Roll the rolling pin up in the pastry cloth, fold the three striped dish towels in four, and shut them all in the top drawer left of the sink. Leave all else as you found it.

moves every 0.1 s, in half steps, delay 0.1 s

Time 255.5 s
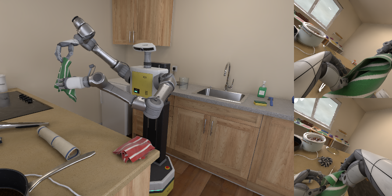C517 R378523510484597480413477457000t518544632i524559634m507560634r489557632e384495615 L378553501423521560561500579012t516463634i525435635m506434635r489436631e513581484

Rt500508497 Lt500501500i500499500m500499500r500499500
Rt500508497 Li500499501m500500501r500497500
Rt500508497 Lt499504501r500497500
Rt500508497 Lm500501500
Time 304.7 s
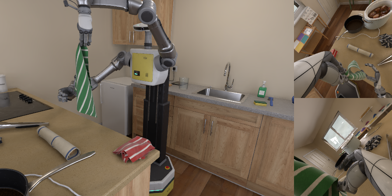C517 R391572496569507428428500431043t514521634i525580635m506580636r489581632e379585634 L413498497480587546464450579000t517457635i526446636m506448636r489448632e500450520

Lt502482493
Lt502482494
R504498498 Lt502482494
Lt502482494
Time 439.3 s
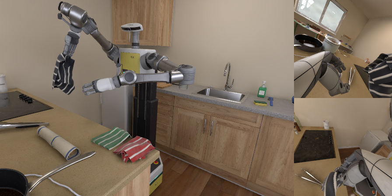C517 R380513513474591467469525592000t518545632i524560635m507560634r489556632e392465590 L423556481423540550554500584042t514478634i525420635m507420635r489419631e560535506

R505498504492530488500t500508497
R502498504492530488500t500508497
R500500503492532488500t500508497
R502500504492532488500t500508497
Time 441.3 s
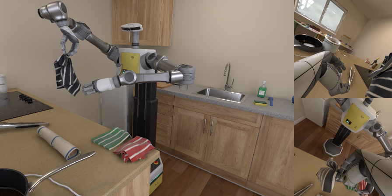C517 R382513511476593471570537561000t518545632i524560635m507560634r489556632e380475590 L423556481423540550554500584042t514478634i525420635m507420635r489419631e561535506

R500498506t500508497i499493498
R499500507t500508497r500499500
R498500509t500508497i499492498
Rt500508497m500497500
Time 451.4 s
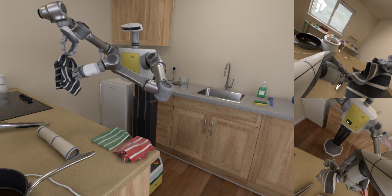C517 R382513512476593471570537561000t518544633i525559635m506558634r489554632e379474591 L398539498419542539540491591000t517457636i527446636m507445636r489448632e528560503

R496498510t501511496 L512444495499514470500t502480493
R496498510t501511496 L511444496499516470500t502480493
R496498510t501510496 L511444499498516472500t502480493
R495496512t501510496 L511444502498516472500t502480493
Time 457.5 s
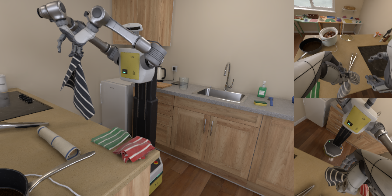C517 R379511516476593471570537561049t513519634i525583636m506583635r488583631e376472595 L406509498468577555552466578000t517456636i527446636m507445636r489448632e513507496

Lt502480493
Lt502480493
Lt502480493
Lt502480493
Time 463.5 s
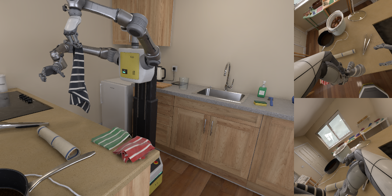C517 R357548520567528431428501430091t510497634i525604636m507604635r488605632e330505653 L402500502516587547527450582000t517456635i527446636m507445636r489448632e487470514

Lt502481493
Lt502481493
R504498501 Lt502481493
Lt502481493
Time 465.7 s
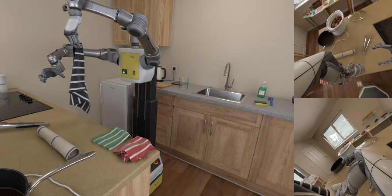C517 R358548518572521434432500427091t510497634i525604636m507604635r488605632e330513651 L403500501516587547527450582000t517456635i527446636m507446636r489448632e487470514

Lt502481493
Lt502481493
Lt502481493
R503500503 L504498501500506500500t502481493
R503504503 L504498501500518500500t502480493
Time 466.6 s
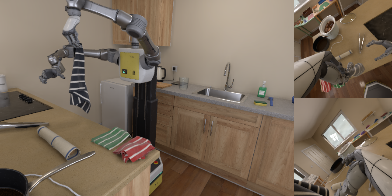C517 R358550518572521434432500427091t510497634i525604636m507604635r488605632e330514652 L403500501526586543544450574000t517456635i527446636m507445636r489448632e486471514

R506508505 L503496503500534500500t502481493
R506508505 L504500501500534500500t502481493
R506508502 L503500503500534500500t502481493
R506508502 L503498503502534501500t502481493
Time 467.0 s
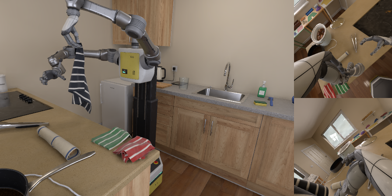C517 R358552519572521434432500427091t510497634i525604636m507604635r488605632e329517652 L404500501536586535561450561000t517456635i527446636m507445636r489448632e485472513

R505508504 L503498503502534501500t502481493
R506508505 L505500504500534500500t502481493
R506510505e501504490 L505500504500534500500t502481493e486508501
R505510504 L503498503499534502500t502481493
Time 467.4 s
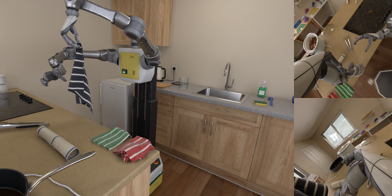C517 R359554520572521434432500426091t510497634i525604636m507604635r488605632e329519653 L404500501544586525575449543000t517456635i527446636m507445636r489448632e483474513

R503506503 L503498503500534500500t502481493
R507510504 L503498505500534500500t502481493
R507508504 L503498505502534501500t502481493
R509508505 L503498505502536501500t502481493
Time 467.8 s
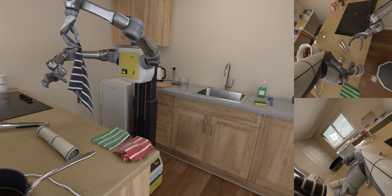C517 R359557520572521433432500427091t510497634i525604636m507604635r488605632e329521653 L404500501548587513583450523000t517456635i527446636m507445636r489448632e482475513

R509508505 L505498504500534500500t502481493
R509510505 L505498504500534500500t502481493
R509510505 L505500504500534500500t502481493e486498507
R509510505 L505500504500534500500t502481493e491490511
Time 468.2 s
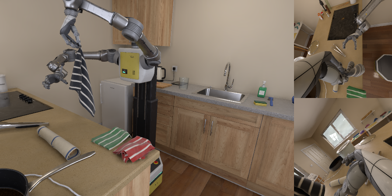C517 R360559521572521433432500427091t510497634i525604636m507604635r488605632e329523654 L404500501550587500587450500000t517456635i527446636m507445636r489448632e480476513

R509508505 L505496504500534500500t502481493e490488512
R509510505 L505496504500534500500t502481493
R507510504 L505498504500534500500t502481493
R507510504 L505500504502534501500t502481493
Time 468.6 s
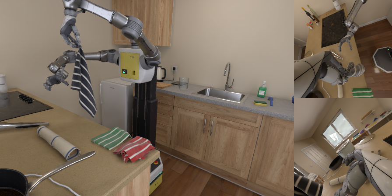C517 R361562522572521434432500427091t510497634i525604636m507604635r488605632e329527655 L404500501549586487584450478000t517456635i527446636m507445636r489448632e480474515

R509510505 L505500504502534501500t502481493
R509510505 L506500505500534500500t502481493e489502504
R509508505 L506498505500534500500t502481493e492490509
R509510505 L507496504500534500500t502481493e492490509
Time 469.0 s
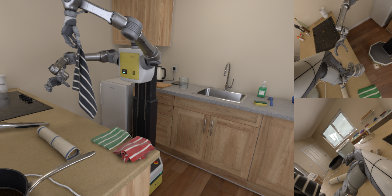C517 R362564522572521434432500427091t510497634i525604636m507604635r488605632e329530655 L404500501544587475575450457000t517456635i527446636m507445636r489448632e479475514

R509510505 L507498504500534500500t502481493e490498505
R509512505 L506498502500534500500t502481493
R509512505 L506498502500534500500t502481493
R509510502 L506500502501534498500t502481493e492496506
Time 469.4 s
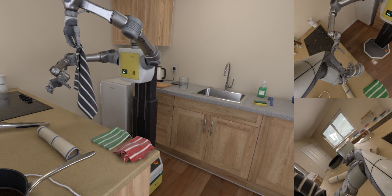C517 R363567523572521434432500427091t510497634i525604636m507604635r488605632e329533656 L404500501536587465562450440000t517456635i527446636m507445636r489448632e479473515

R509510502 L507500504501534498500t502481493
R509512505 L507498504500534500500t502481493e495496506
R509512505 L507498504500534500500t502481493e495498506
R509512505 L506496502500534500500t502481493e496494507
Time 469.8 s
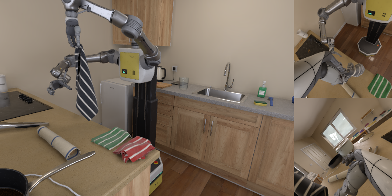C517 R364570524572521434432500427091t510497634i525604636m507604635r488605632e330536657 L404500501526586457544450426000t517456635i527446636m507445636r489448632e480472516

R509512505 L506498502500534500500t502481493e496492507
R509512505 L507500501500534500500t502481493
R509514505 L507498501500534500500t502481493
R507514504 L507498501502534501500t502481493e496496505
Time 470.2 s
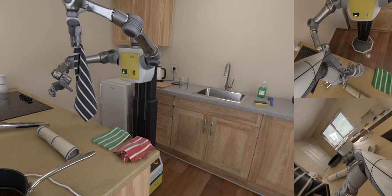C517 R366573525572521434432500427091t510497634i525604636m507604635r488605632e330539657 L404500501514586452524450417000t517456635i527446636m507445636r489448632e480471516

R507512504 L509500502500534500500t502481493e499488507
R509512505 L509498502500534500500t502481493e498492506
R509514505 L507498504500534500500t502481493e498492506
R507514504 L507498501500532500500t502481493e498492506
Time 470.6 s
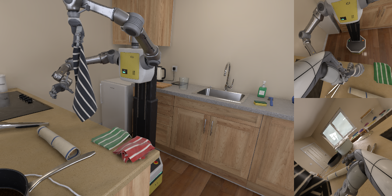C517 R367576526572521434432500427091t510497634i525604636m507604635r488605632e331543658 L404500501501587450502450413000t517456635i527446636m507445636r489448632e482469517

R507510504 L506498500500528500500t502481493
R506506502 L504498501500516500500t502481493
R504500501 L504498501t502481493
Lt502481493
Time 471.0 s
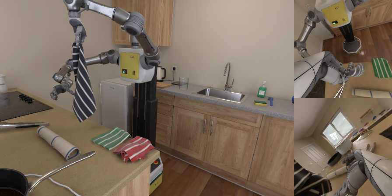C517 R367578526572521434432500427091t510497634i525604636m507604635r488605632e331545659 L404500501493587450488450414000t517456635i527446636m507445636r489448632e482468517

Lt502481493
Lt502481493
Lt502481493
R504498501 L506498502t502481493
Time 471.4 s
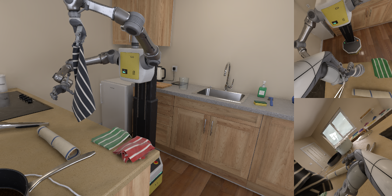C517 R367578526572521434432500427091t510497634i525604636m507604635r488605632e331545659 L404500501493587450488450414000t517456635i527446636m507445636r489448632e482468517

L507498501t502481493
Lt502481493
Lt502481493
Lt502481493
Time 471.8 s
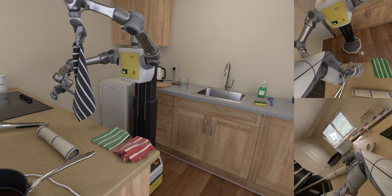C517 R367578526572521434432500427091t510497634i525604636m507604635r488605632e331545659 L404500501493587450488450414000t517456635i527446636m507445636r489448632e483467517

Lt502481493
Lt502481493
Lt502481493
Lt502481493
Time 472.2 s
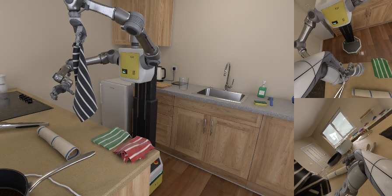C517 R367578526572521434432500427091t510497634i525604636m507604635r488605632e331545659 L404500501493587450488450414000t517456635i527446636m507445636r489448632e483467517

Lt502481493
Lt502481493
Lt502481493
Lt502481493
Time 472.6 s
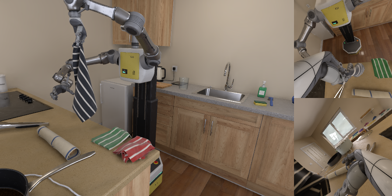C517 R367578526572521434432500427091t510497634i525604636m507604635r488605632e332545659 L404500501493587450488450414000t517456635i527446636m507445636r489448632e483467517

Lt502481493
Lt502481493
Lt502481493
Lt502481493
Lt502481493
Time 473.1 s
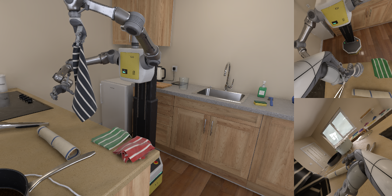C517 R367578526572521434432500427091t510497634i525604636m507604635r488605632e331545659 L404500501493587450488450414000t517456635i527446636m507445636r489448632e483467517

Lt502481493
Lt502481493
Lt502481493
Lt502481493
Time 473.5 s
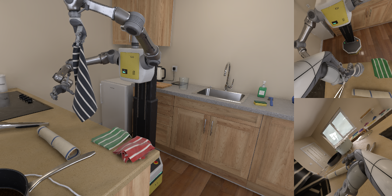C517 R367578526572521434432500427091t510497634i525604636m507604635r488605632e331545659 L404500501493587450488450414000t517456635i527446636m507445636r489448632e483467517

Lt502481493
Lt502481493
Lt502481493
Lt502481493
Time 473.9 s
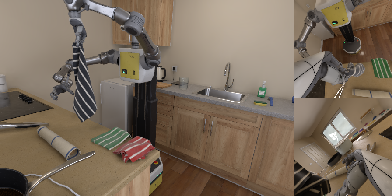C517 R367578526572521434432500427091t510497634i525604636m507604635r488605632e331545659 L404500501493587450488450414000t517456635i527446636m507445636r489448632e483467517

Lt502481493
Lt502481493
Lt502481493
Lt502481493
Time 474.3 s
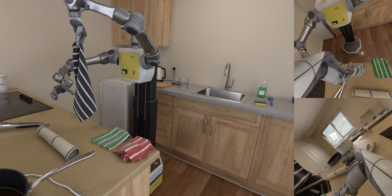C517 R367578526572521434432500427091t510497634i525604636m507604635r488605632e331545659 L404500501493587450488450414000t517456635i527446636m507445636r489448632e483467517

Lt502481493
Lt502481493
Lt502481493
Lt502481493
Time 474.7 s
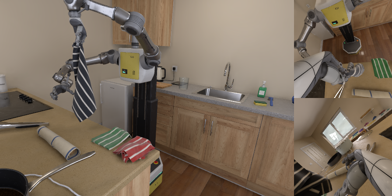C517 R367578526572521434432500427091t510497634i525604636m507604635r488605632e331545659 L404500501493587450488450414000t517456635i527446636m507445636r489448632e483467517

Lt502481493
Lt502481493
Lt502481493
Lt502481493
Lt502481493
Lt502481493
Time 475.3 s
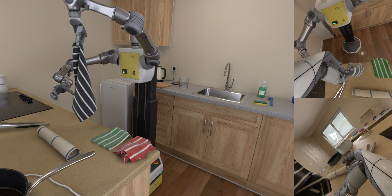C517 R367578526572521434432500427091t510497634i525604636m507604635r488605632e331545659 L404500501493587450488450414000t517456635i527446636m507445636r489448632e483467517

Lt502481493
Lt502481493
Lt502481493
Lt502481493
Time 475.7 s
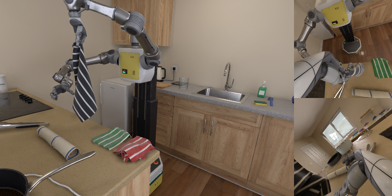C517 R367578526572521434432500427091t510497634i525604636m507604635r488605632e331545659 L404500501493587450488450414000t517456635i527446636m507445636r489448632e483467517

Lt502481493
Lt502481493
Lt502481493
Lt502481493
R504490501e500490494 L504490501t502481493e492494503
R504476501e500474494 L504476501t502481493e492480503
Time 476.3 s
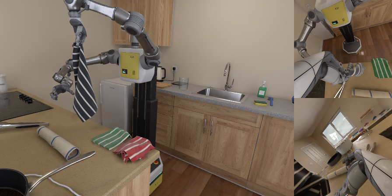C517 R367578526572521434432500427091t510497634i525604636m507604635r488605632e331545659 L404500501493587450488450414000t517456635i527446636m507445636r489448632e483467517

R503458503e498458493 L503460503t502481493e490466502
R504446501e498448493 L506448502t502481493e490460502
R504446501e498448493 L506446502t502481493e489460504
R504452501e499452492 L504452501t502481493e490462502
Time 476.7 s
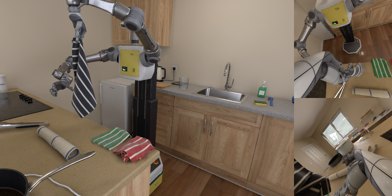C517 R367570526572521433432500427091t510497634i525604636m507604635r488605632e331538659 L404492501493587450488450414000t517456635i527446636m507445636r489448632e483460518

R504456501e499454492 L503458500t502481493e490462502
R503458500e499456492 L503460500t502481493e492462501
R503460500e501458493 L504460501t502481493e493464499
R504468501e502464491 L506468502t502481493e495466496
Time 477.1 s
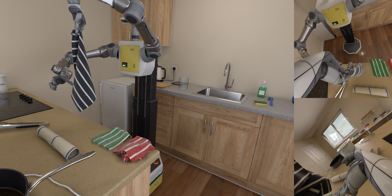C517 R367561526572521433432500427091t510497634i525604636m507604635r488605632e331528659 L404483501493587450488450414000t517456635i527446636m507445636r489448632e482451518

L506484502t502481493e495482496
R504494501 Lt502481493
Lt502481493
R503496500 Lt502481493
